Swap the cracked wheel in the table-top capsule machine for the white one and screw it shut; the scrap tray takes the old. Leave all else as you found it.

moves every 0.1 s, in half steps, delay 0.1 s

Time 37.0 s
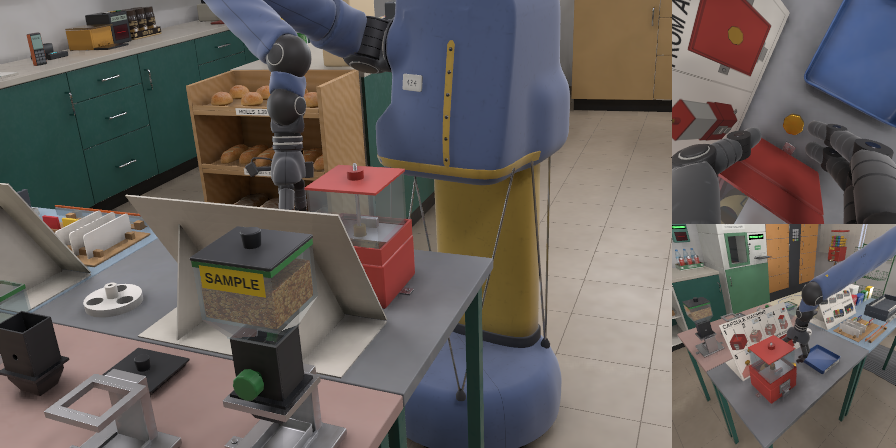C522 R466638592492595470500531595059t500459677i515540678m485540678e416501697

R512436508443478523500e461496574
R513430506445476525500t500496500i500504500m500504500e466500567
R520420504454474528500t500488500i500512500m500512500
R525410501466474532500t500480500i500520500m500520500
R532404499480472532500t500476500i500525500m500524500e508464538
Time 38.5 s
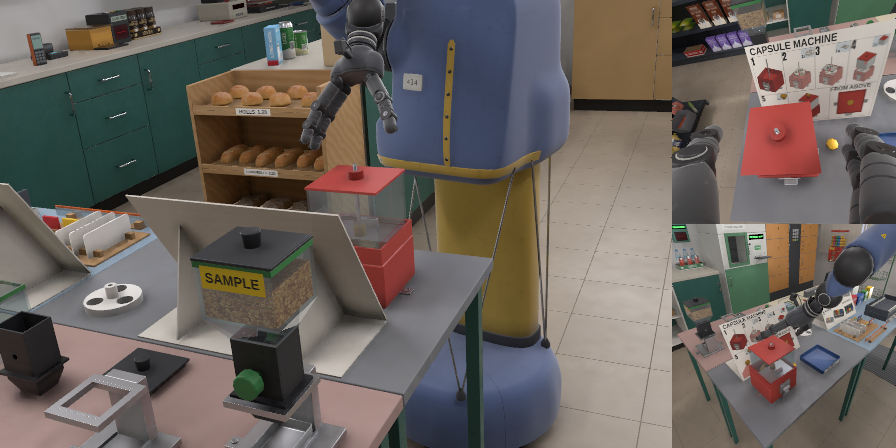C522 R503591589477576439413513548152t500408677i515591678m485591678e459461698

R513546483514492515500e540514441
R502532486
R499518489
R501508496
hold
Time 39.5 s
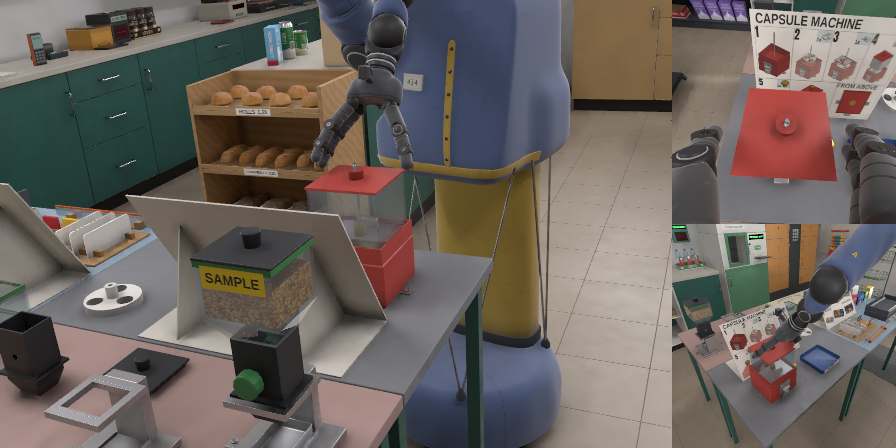C522 R505601585473579445410501544152t500408677i515591678m485591678e464465688

R491522483
R489526480
R491526481
R494520484
R495516488
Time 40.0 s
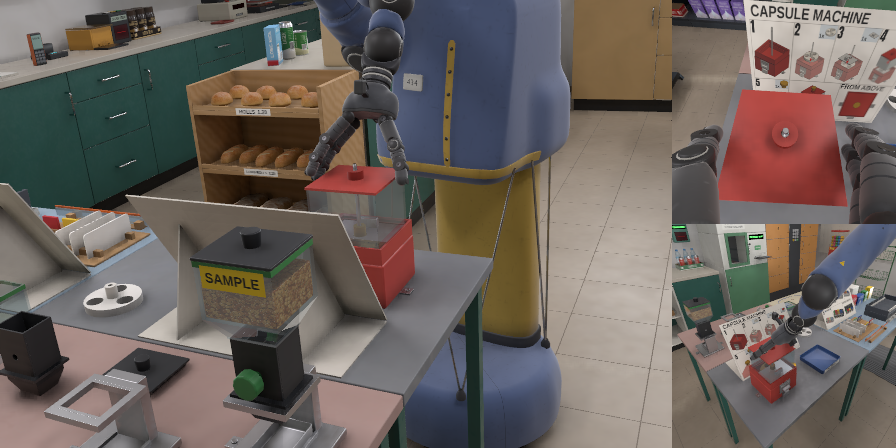C522 R502607580473579445410500544152t500408677i515591678m485591678e462470682

R498510493
Rt500504500i500496500m500496500
R502500499t500512500i500488500m500488500
R502500499i500489500
Rt500509499i500490499m500505499
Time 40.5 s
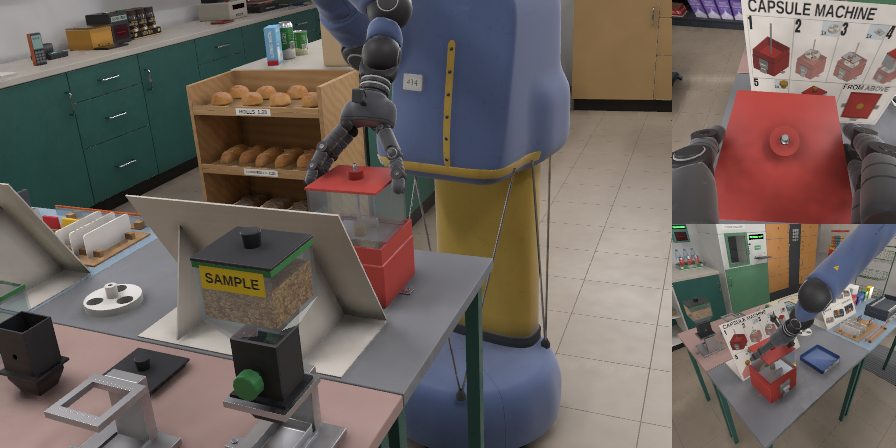C522 R501610579473579445410500544143t500416678i515582679m485583679e462471681

Rt500503501i500497501m500498501
Rt500512505i500488504m500485504
Rt500525506i500477505m500474504
Rt500531505i500473505m500477504
R502494499t500533503i500472503m500479503e506496500
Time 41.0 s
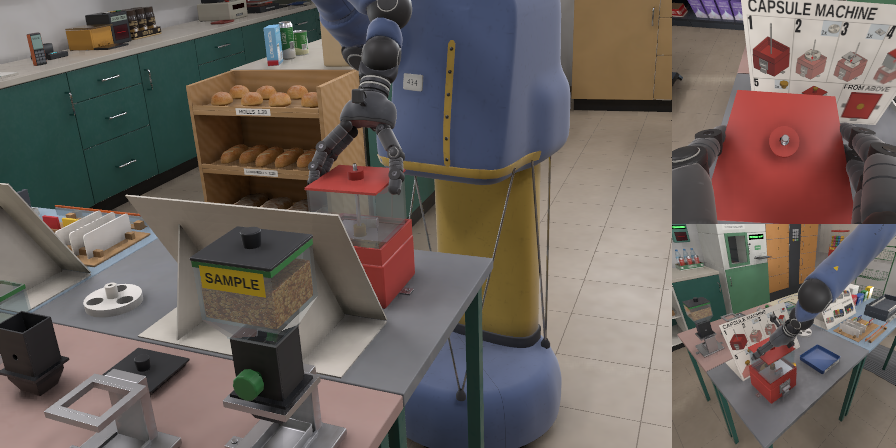C522 R501610579473579445410500544138t500419678i515580679m485578679e462471681

R502488499e505494504
R504478501t500532503
R503466503i500471503
R502452501
R502440501
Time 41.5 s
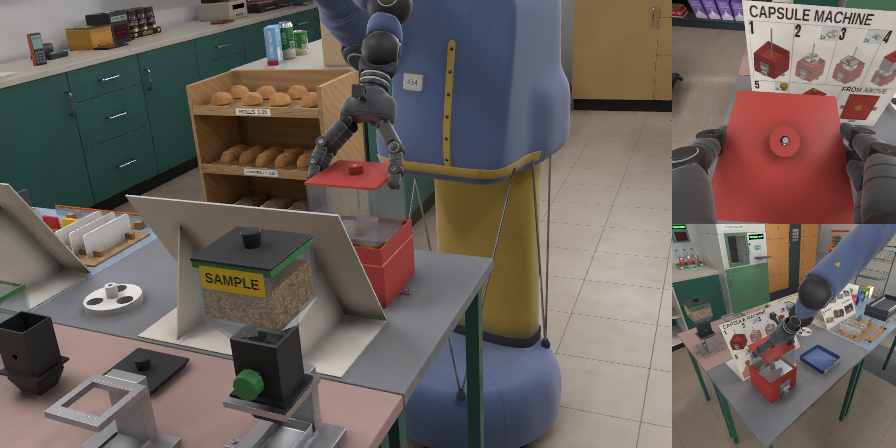C522 R501605579473579445410500544137t500420678i515580678m485579679e462468685

R504426501e503472540
R504412499e506466550
R504402499e505466554
R501396502e500468556
R494400507e496470557
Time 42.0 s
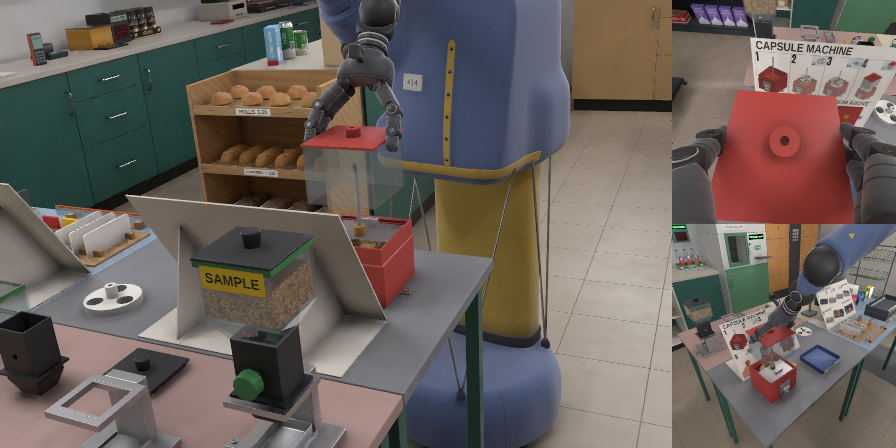C522 R501584579473579445410500544137t500420678i515580678m485579679e463459699

R483414514e487478559
R462440529e470488560
R444466542e452498563
R426494553e437508565
R415514562e428518566
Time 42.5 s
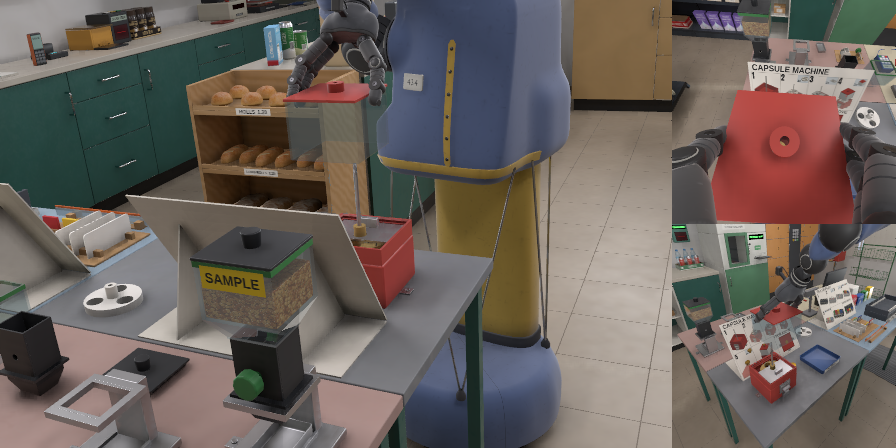C522 R491568586473579444410500544137t500420678i515580678m485579679e454456716

R412524566e424524567
R412526564e424528567
R414530564e425534570
R414532564e427538570
R412534566e426544574
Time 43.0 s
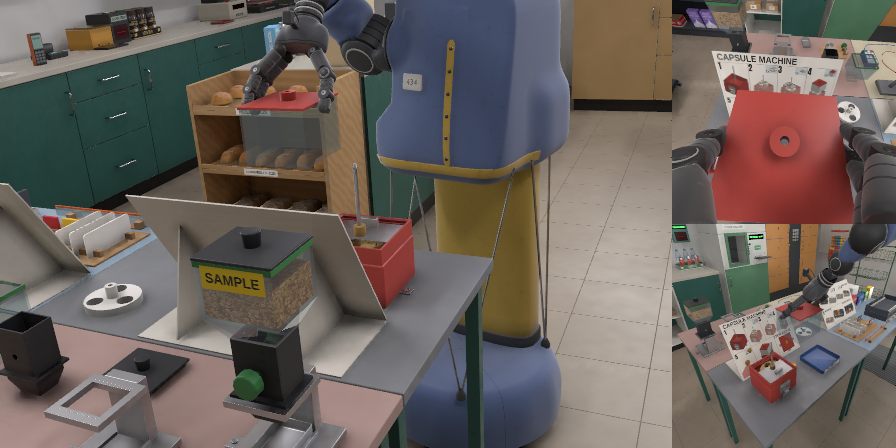C522 R467576603473578444410500544137t500420678i515580678m485579679e434463735

R410534565e425548578
R409536567e428554581
R412536566e434558583
R417536563e438562584
R417538561e440568584
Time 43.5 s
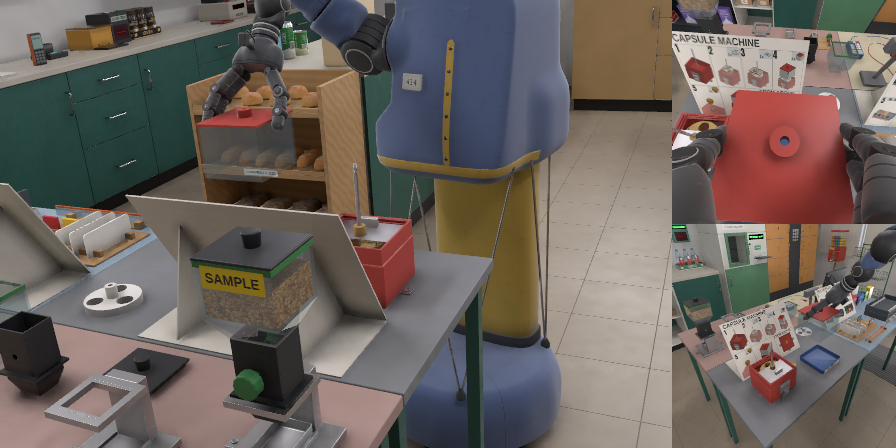C522 R442586620473579444410500544137t500420678i515580678m485579679e416477757

R417540561e443572585
R417542561e447576587
R417542561e451580588
R420544560e457582589
R420548560e461590589
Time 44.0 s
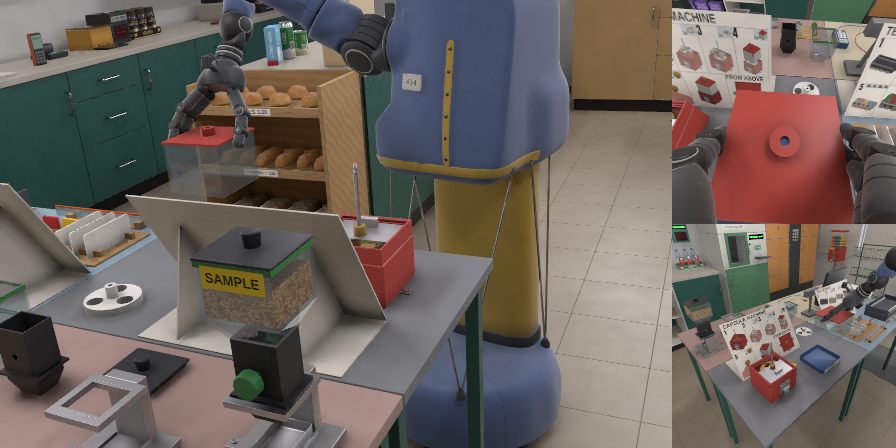C522 R419598636473579445410500544137t500420678i515580678m485579679e403496781

R423554556
R431558550e459618575
R441564543e455638566
R457570533e461636547
R470574524501502502500e471608535
